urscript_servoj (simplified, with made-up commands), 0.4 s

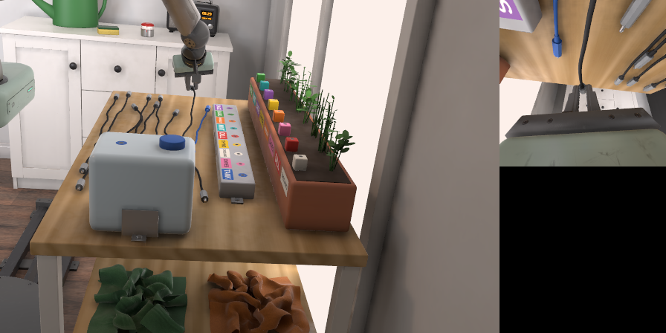R joints -7 50 20 97 46 29 57, 546 347 64, 0 63 -78, -98 -17 -13, 13. Torso joints 515. Base. Camera 540 -1276 470, 12 92 -37, 99 -9 10
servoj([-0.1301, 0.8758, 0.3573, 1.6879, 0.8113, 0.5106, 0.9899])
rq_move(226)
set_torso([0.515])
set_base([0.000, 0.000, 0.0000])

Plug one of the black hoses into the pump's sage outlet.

servoj([-0.1966, 0.7727, 0.2626, 1.7132, 0.6437, 0.5100, 0.9295])
rq_move(255)
